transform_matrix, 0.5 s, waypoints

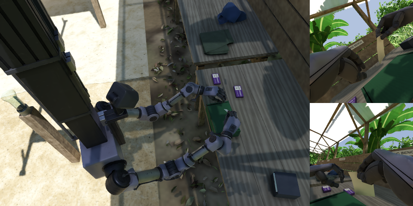R 757 -39 195, 42 81 -41, 61 8 79, 0, tips 15 43 123, 21 54 125, 5 54 125, -12 43 56, -28 40 51. L 794 93 138, 58 -48 -66, -50 42 -75, 10, tips 15 -34 125, 22 -60 125, 5 -60 125, -12 -60 121, -31 -61 109. Base. Camera 221 -614 1346, 10 58 -81, 94 -32 -11
right matrix: -0.672 0.610 0.419 0.757 0.581 0.085 0.809 -0.039 0.458 0.788 -0.412 0.195; gripper: 0.000; thumb: 0.015 0.043 0.123; index: 0.021 0.054 0.125; middle: 0.005 0.054 0.125; ring: -0.012 0.043 0.056; little: -0.028 0.040 0.051
left matrix: -0.638 -0.504 0.582 0.794 -0.770 0.420 -0.481 0.093 -0.002 -0.755 -0.656 0.138; gripper: 0.010; thumb: 0.015 -0.034 0.125; index: 0.022 -0.060 0.125; middle: 0.005 -0.060 0.125; ring: -0.012 -0.060 0.121; little: -0.031 -0.061 0.109
base: 0.000 0.000 0.000

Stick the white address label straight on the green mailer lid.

right matrix: -0.672 0.610 0.419 0.757 0.580 0.083 0.810 -0.036 0.460 0.788 -0.410 0.194; gripper: 0.001; thumb: 0.016 0.053 0.119; index: 0.020 0.047 0.122; middle: 0.005 0.051 0.123; ring: -0.012 0.042 0.056; little: -0.027 0.040 0.051
left matrix: -0.638 -0.504 0.582 0.793 -0.770 0.421 -0.480 0.096 -0.003 -0.754 -0.657 0.138; gripper: 0.011; index: 0.021 -0.060 0.125; middle: 0.005 -0.060 0.126; ring: -0.012 -0.060 0.122
base: 0.002 0.115 -0.130
